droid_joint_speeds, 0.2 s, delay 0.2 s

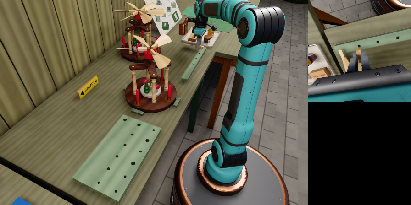R joints 39 4 104 -2 73 -55, 534 -397 75, -3 -1 -100, -28 96 0, 11. Camera -76 694 742, 49 -54 -68, -75 -67 0

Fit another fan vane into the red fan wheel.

[0.00, 0.00, -0.04, 0.00, 0.05, -0.04, 1.00]
